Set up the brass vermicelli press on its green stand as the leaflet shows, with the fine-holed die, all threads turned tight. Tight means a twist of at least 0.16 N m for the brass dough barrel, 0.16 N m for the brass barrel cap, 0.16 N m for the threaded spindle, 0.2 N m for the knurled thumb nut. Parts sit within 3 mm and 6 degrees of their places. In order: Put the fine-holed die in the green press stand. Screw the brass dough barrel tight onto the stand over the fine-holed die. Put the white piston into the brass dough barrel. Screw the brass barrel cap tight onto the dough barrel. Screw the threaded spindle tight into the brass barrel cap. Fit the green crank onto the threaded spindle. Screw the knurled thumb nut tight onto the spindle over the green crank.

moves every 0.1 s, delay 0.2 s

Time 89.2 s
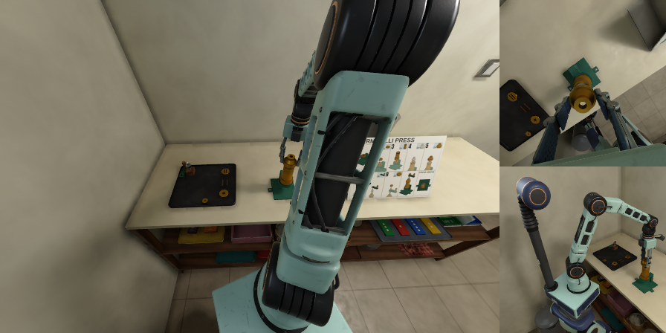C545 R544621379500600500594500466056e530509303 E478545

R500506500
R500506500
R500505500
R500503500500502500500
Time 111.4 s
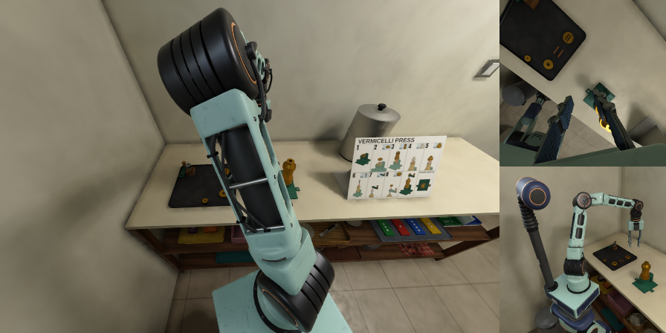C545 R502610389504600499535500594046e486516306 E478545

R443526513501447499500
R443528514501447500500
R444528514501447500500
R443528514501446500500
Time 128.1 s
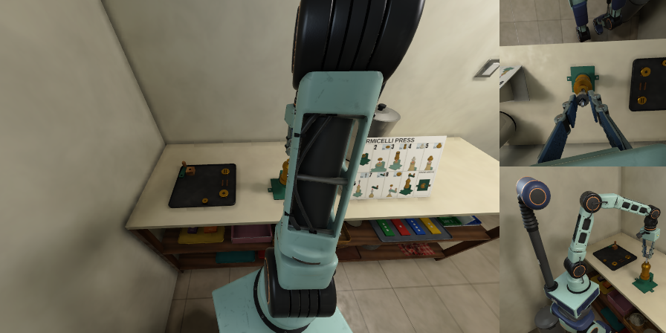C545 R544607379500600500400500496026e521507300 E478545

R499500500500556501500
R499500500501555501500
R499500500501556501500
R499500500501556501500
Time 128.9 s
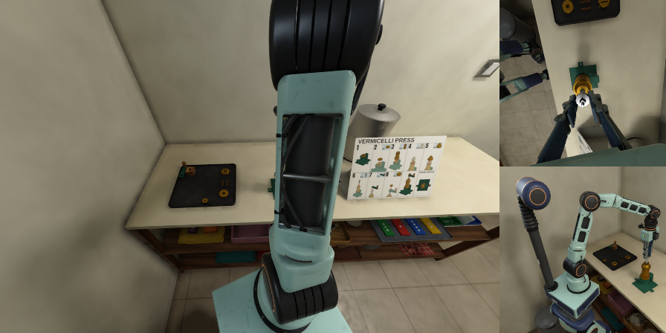C545 R544607379500600499515500599026e514507302 E478545

R499500500500556501500
R499500500500556501500
R499500500500555501500
R499500500500555501500
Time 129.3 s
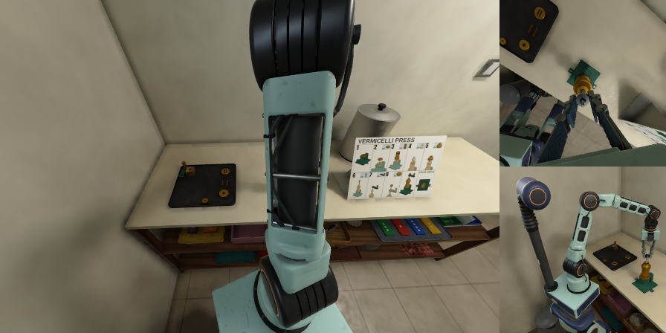C545 R544607379500600500578500563026e511508303 E478545

R499500500500554501500
R499500500500545501500
R499500500499533501500
R499500500499518501500
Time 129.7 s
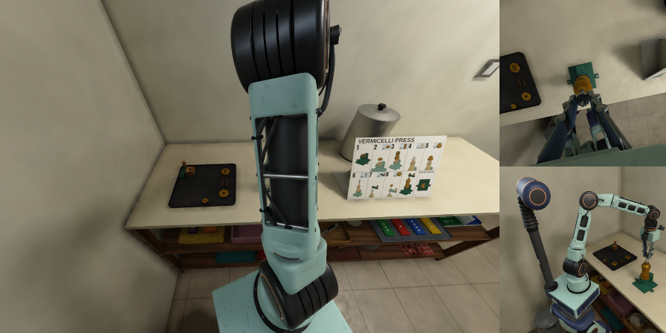C545 R544607379500600500598500482026e506509304 E478545

hold
hold
R499500500500499500513
hold
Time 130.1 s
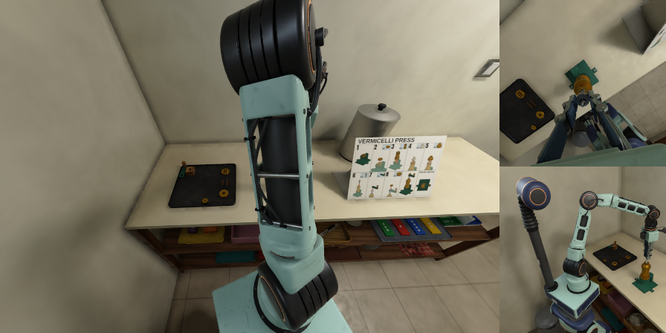C545 R544607379500600500594500466026e505510305 E478545

hold
hold
R501500500500498500500
R501500500500488500500
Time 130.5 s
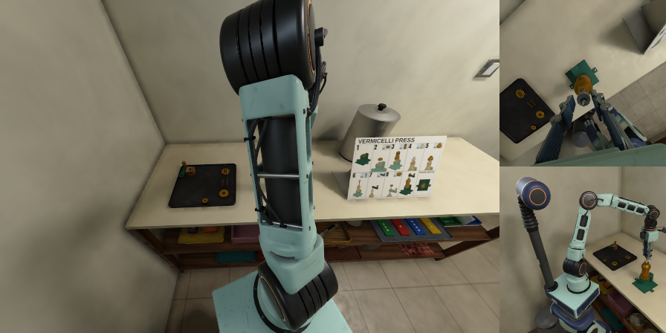C545 R544607379500600500594500467040e505510305 E478545

R501500500500475500500
R501500500501461500500
R500500500501450500500
R500500499500446500500
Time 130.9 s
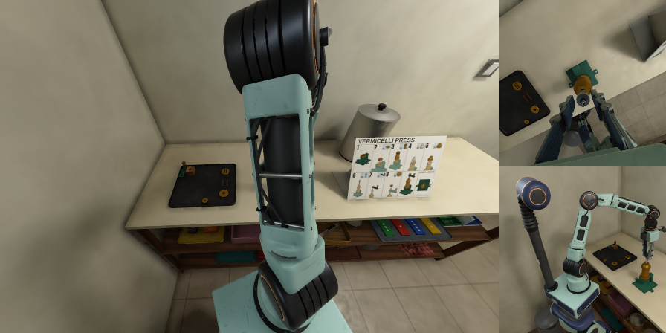C545 R544607380500600500600500493040e508509304 E478545

R500500500500445499500
R500500500500445499500
R500500500500445500500
R500499500500445500500
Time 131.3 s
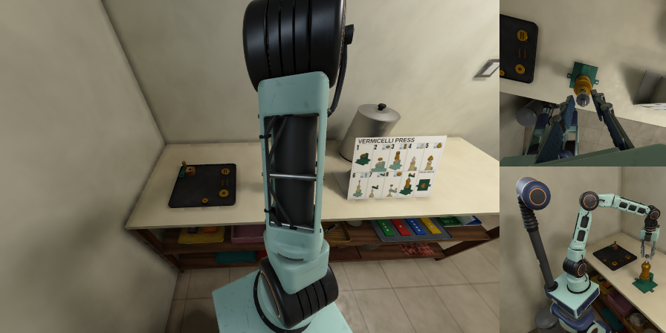C545 R544607379500600500567500574040e512508302 E478545

R500500500500444500500
R500500500500444500500
R500500500500445499500
R500500500501445499500
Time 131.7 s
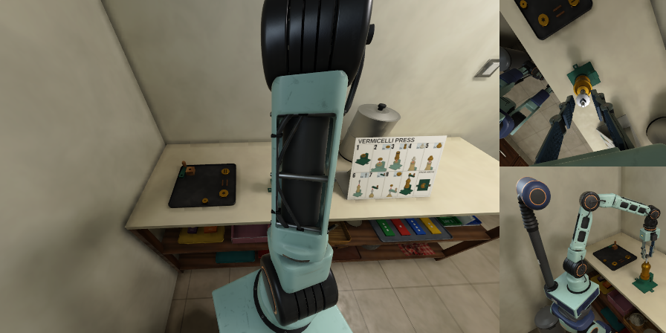C545 R544607379500600500500500600040e516507302 E478545

R500500500500445500500
R500500500500444500500
R500500500500444500500
R500500499500445499500
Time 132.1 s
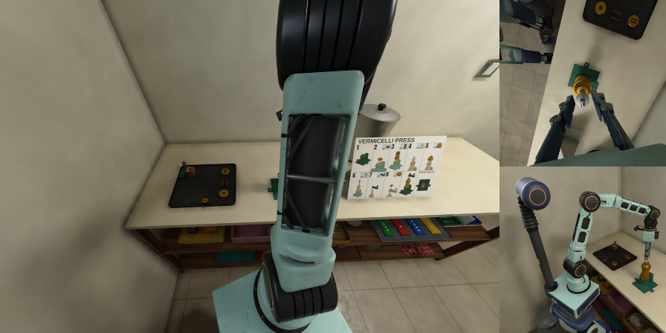C545 R544607380500600500426500568040e519507300 E478545

R500500500500445499500
R500500500500444499500
R500499500500444500500
R500500500500445500500
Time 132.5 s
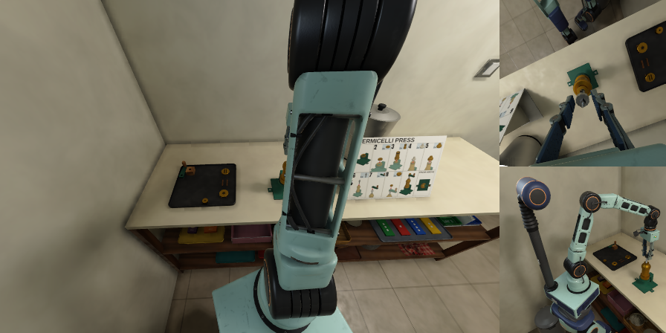C545 R544607379500600500400500492040e521506299 E478545

R500500501500444500500
R500500500500445499500
R500500500500444499500
R500500500500444499500
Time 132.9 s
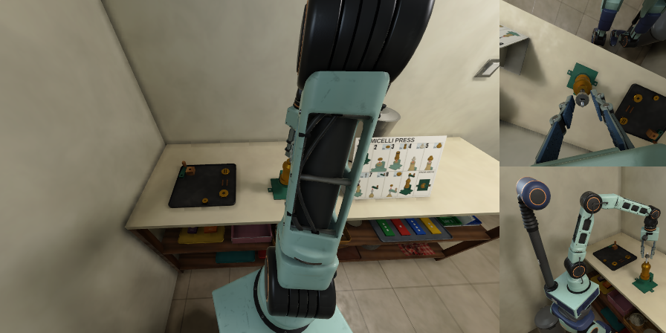C545 R544607380500600500439500421040e524506299 E478545

R500500500500445500500
R500500500500444500500
R501500500500445499500
R500500500500444499500
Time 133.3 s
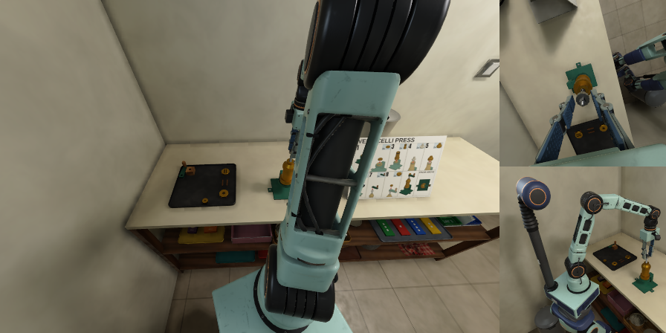C545 R544607379500600500518500402040e526506299 E478545

R500500500500446500500
R500500500500456500500
R500500500500468500475
R500500500500482500500
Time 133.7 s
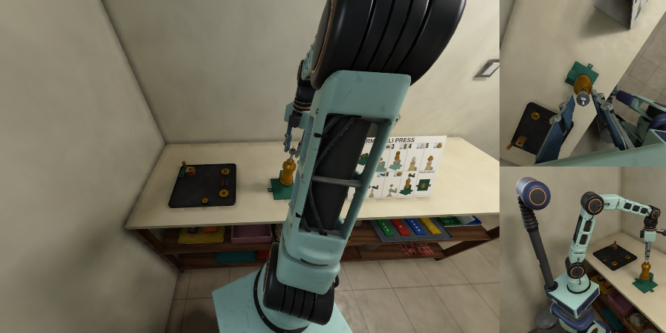C545 R544607380500600500587500450040e528506298 E478545

hold
hold
hold
hold
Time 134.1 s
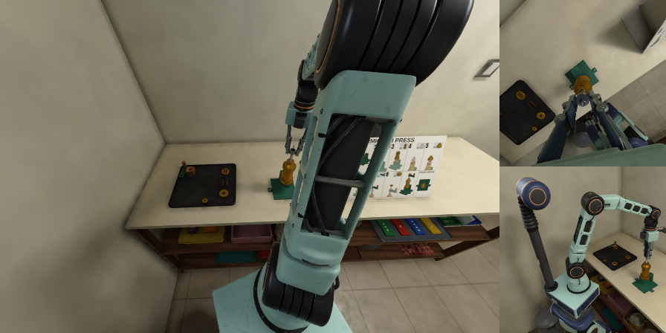C545 R544607379500600500594500465027e528506298 E478545

R500500500500502500500
R500500500500512500500
R500500500500525500500
R499500500500539500500
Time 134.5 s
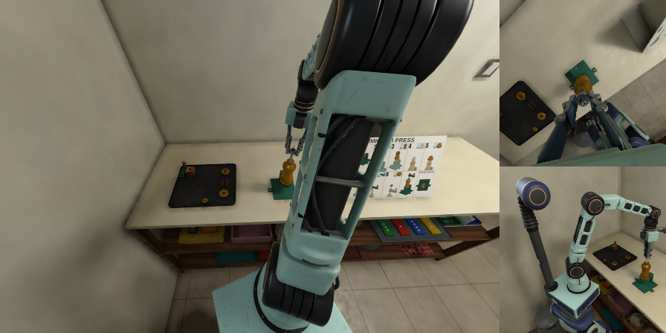C545 R544607379500600500588500453027e528506298 E478545

R499500500500550500500
R500500500500554501500
R500500500500555501500
R499500500500556501500
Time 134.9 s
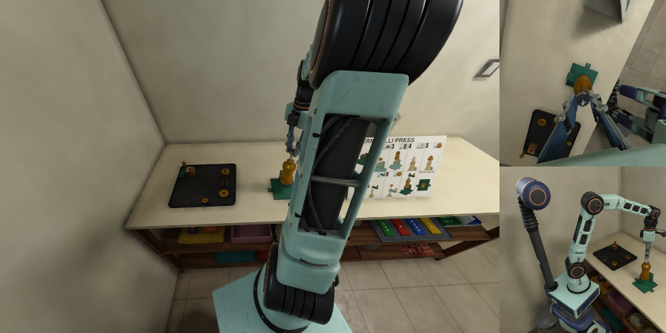C545 R544607379500600500544500410027e526506299 E478545

R499500500500556500500
R499500500500556501500
R500500500501556501500
R500500500500556501500
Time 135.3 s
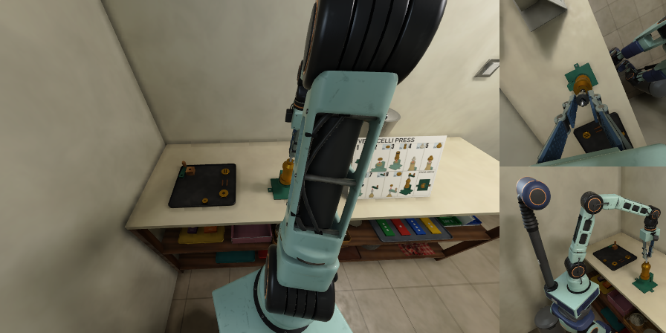C545 R544608379500600500453500412026e524507299 E478545

R499500500500555500500
R499500500500556500500
R500500500500556501500
R500500500500557501500
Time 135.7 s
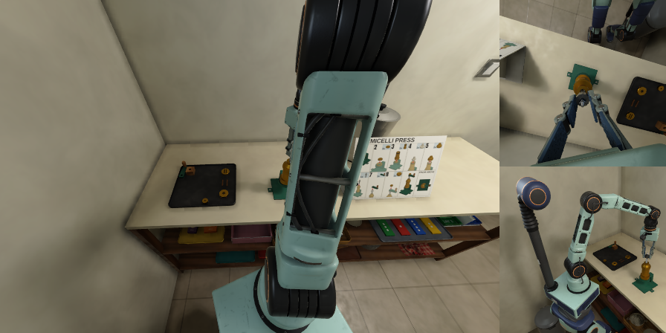C545 R544608379500600500407500464026e522507300 E478545

R499500500500556501500
R499500500500555501500
R499500500500555501500
R499500500500556501500
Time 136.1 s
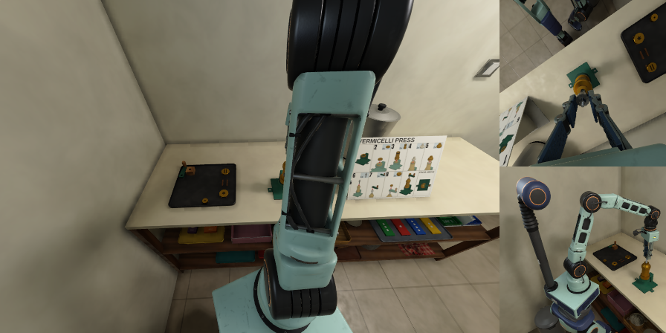C545 R544608379500600500411501546026e519507300 E478545

R499500500500556501500
R499500500501556501500
R499500500501556501500e490501502
R499500500501555501500
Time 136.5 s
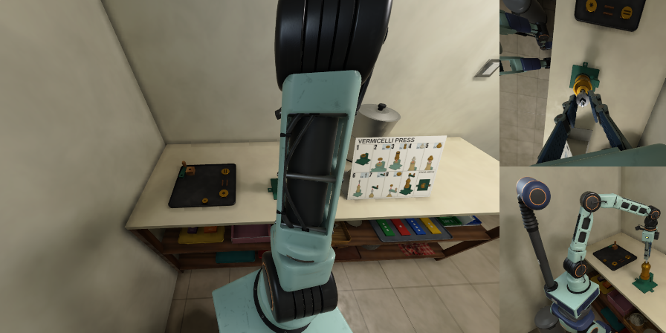C545 R544608379500600499474501597026e517507301 E478545

R499500500500555501500
R499500500500556501500
R499500500500556501500
R499500500500556500500
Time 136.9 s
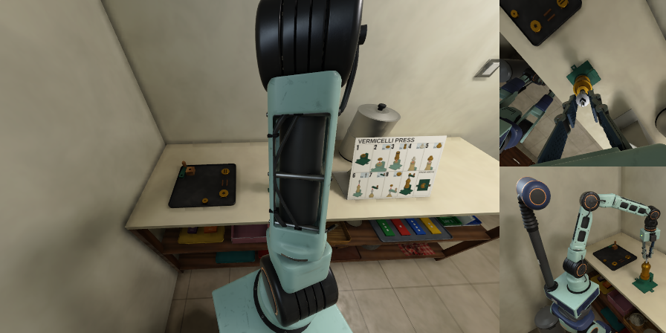C545 R544608379500600500562500578026e513508303 E478545

R499500500500556501500
R499500500500555501500
R499500500500553501500
R499500500499545501500
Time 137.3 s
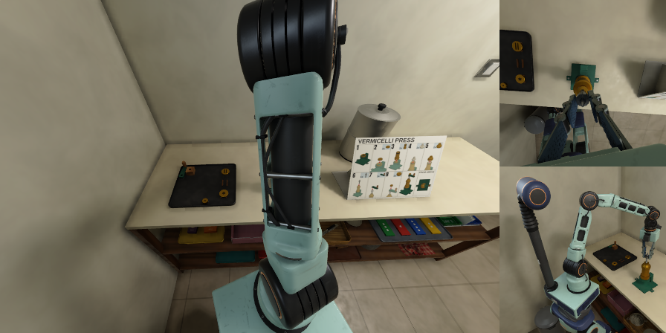C545 R544608379500600500599500517026e508509304 E478545

R499500500499533501500
R499500500500518501500
hold
hold
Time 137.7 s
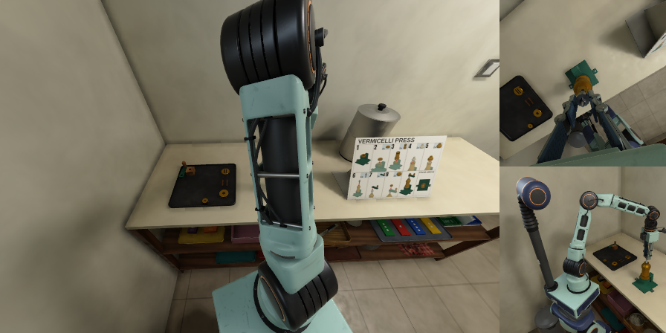C545 R544608379500600500595500467026e505510305 E478545

R499500500500500500513
hold
R500500500500499501500
hold
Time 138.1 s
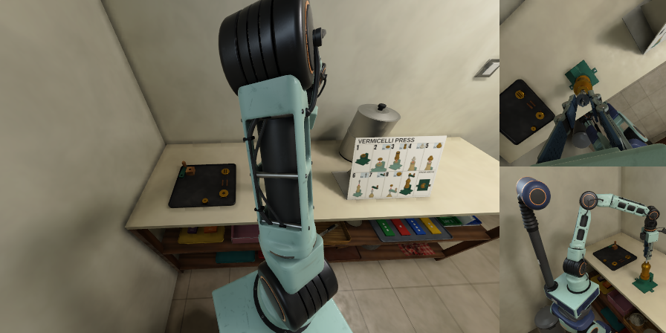C545 R544608380501600500594500466037e505510305 E478545

R501500500500498500500
R500500500500488500500
R500500499500475500500
R501500500500461499500
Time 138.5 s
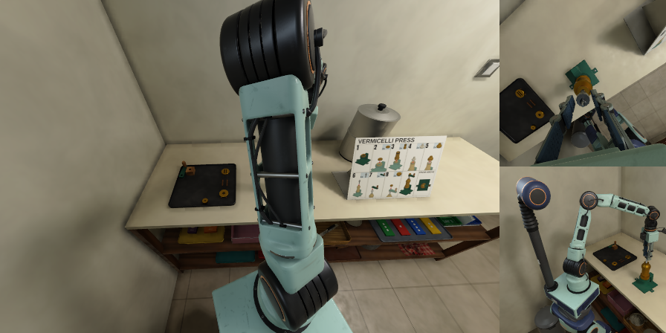C545 R544608380500600500597500474040e506510305 E478545

R500500500500450499500
R500500500500446500500
R500499500500444500500
R500499500501444500500
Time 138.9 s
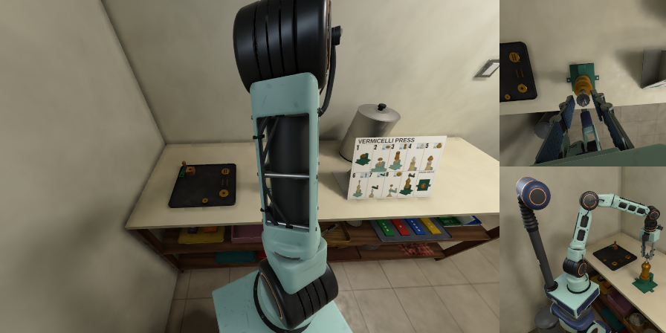C545 R544608379500600499591500540040e510509304 E478545

R500500500501445500500
R500500500500444500500
R500500500500444499500
R500500500500444499500
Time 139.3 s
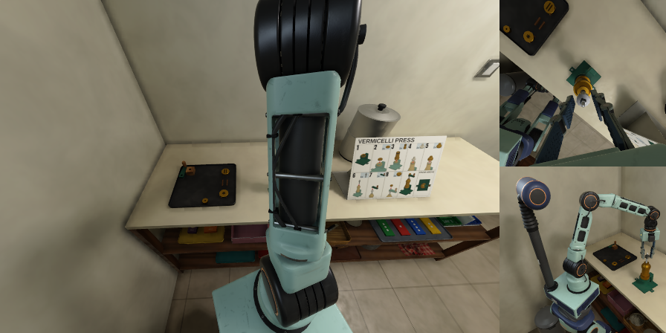C545 R544608379500600500532500595040e514508302 E478545

R500500500500444500500
R500500500500445500500
R500500500500444499500
R500500500500445499500
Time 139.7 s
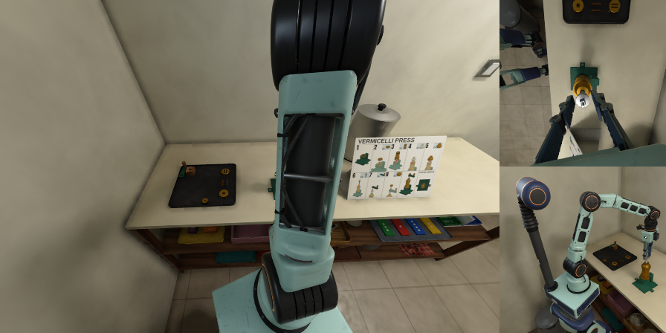C545 R544608379500600500450500587040e517507301 E478545

R500500500500445500500
R500500500500444500500
R500500500500445500500
R500500500500444499500
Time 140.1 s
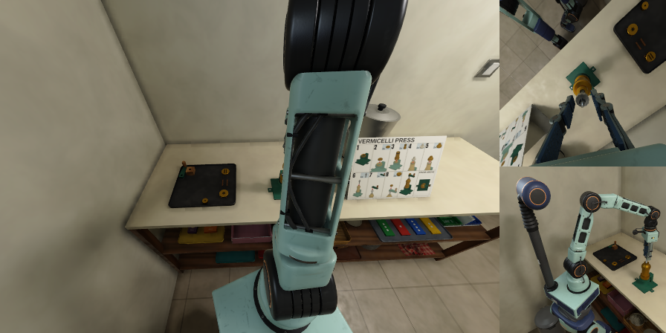C545 R544608379500600500403500523040e520507300 E478545

R500500500500445499500
R500500500500445500500
R500500500500444500500
R500500500500444500500
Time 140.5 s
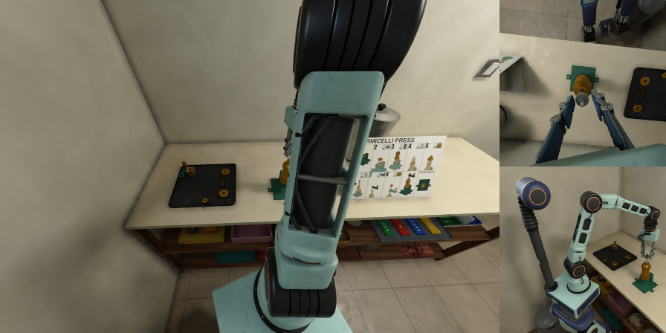C545 R544608379500600500424500434040e523507300 E478545

R500500500500445499500
R501499500500445499500
R500500500500445500500
R500500500500444500500
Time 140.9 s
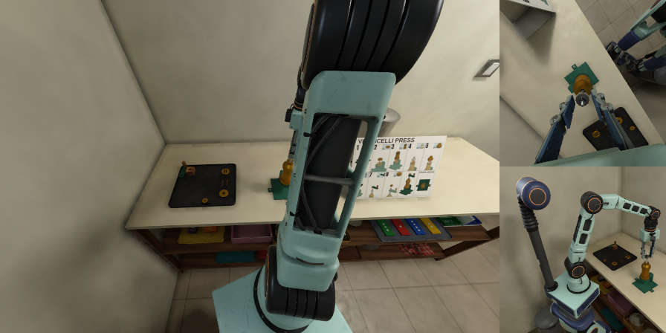C545 R544608379500600500497500400040e525506299 E478545

R500500500500444499500
R500500500500444499500
R500500500500446500500
R500500500500456500500
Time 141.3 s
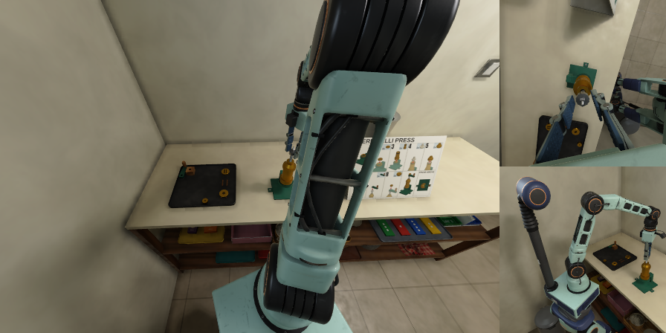C545 R544608379500600500572500430040e527506299 E478545

R500500500500467500475
R500500500500482500500
hold
hold
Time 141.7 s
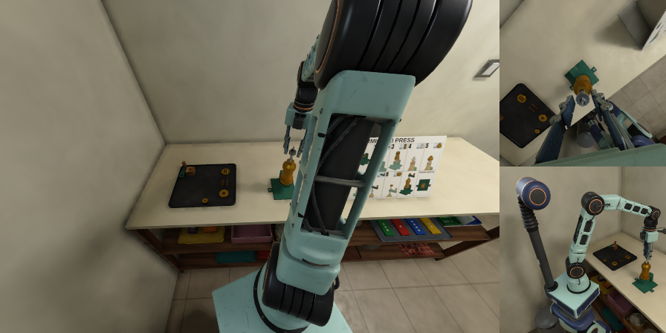C545 R544608379500600500593500464032e529507298 E478545

hold
hold
R500500500500502500500
R500500500500512500500
R500500500500525500500
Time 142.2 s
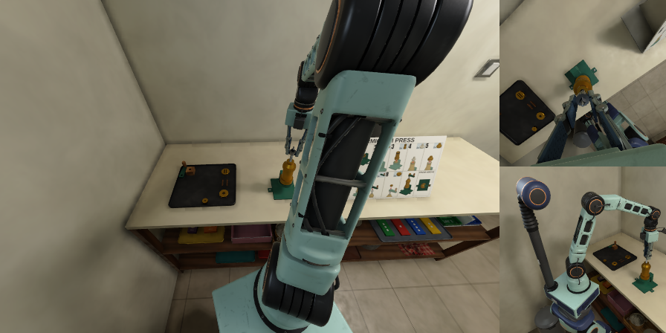C545 R544608379500600500593500464027e529507298 E478545

R500500500500540500500
R500500500500550501500
R500500500500554501500
R500500500500556500500
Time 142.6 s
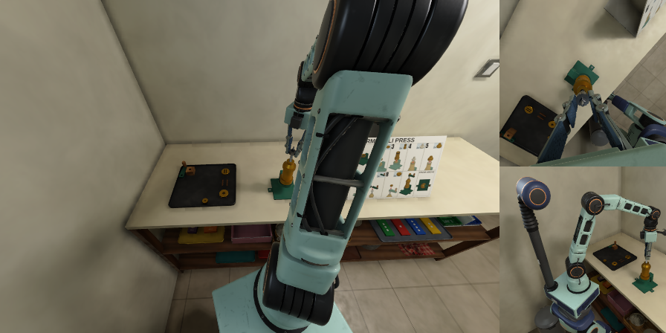C545 R544608379500600500569500428027e527507299 E478545

R500500500500556500500
R500500500501556501500
R500500500501556501500
R500500500500555500500
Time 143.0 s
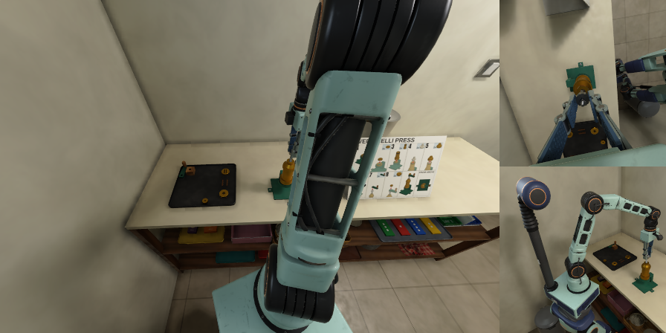C545 R544608379500600500493500400027e525507299 E478545

R500500500500556500500
R500500500500556501500
R500500500500556501500
R499500500500555501500
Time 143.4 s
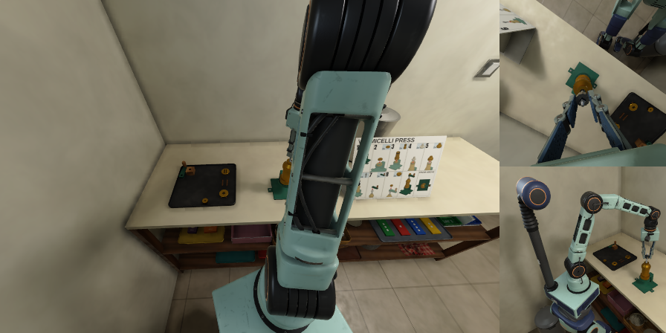C545 R544608379500600500421500438027e523507300 E478545

R499500500500555501500
R499500500500556501500
R499500500500556501500
R499500500500555501500
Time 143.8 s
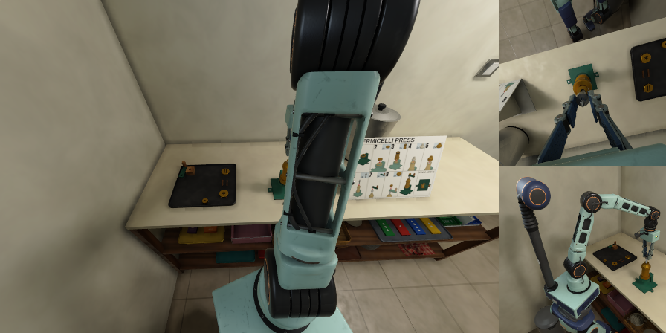C545 R544608379500600500401500517026e520507300 E478545

R499500500500555501500
R499500500500555501500
R499500500500555501500
R499500500501555501500
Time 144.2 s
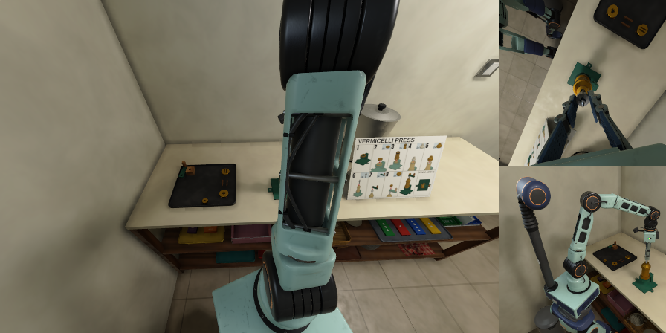C545 R544609379501600500446501584026e517507301 E478545

R499500500501556501500e490501502
R499500500501556501500
R499500500500556501500
R499500500500556501500
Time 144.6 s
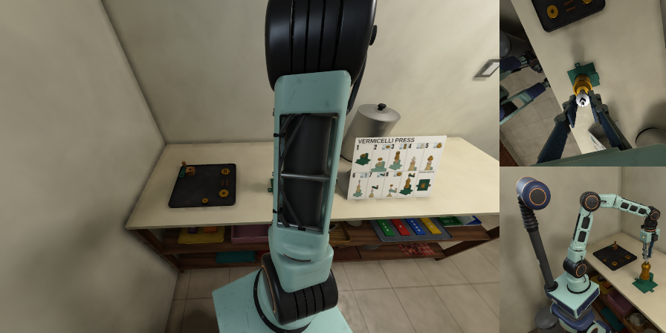C545 R544609379500600500536500593026e514508302 E478545

R499500500500555501500
R499500500500555501500
R499500500500555501500
R499500500500554501500
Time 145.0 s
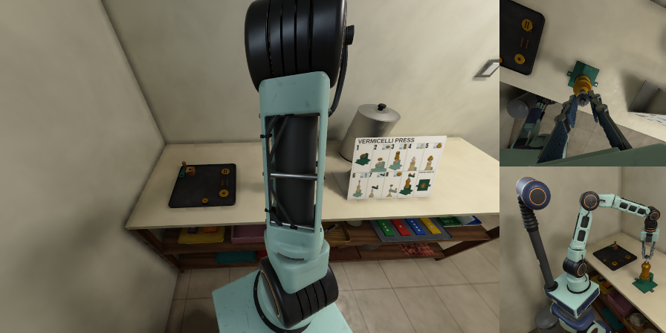C545 R544609379500600500593500536026e510509304 E478545

R499500500499544501500
R499500500499533501500
R499500500500518500500
hold
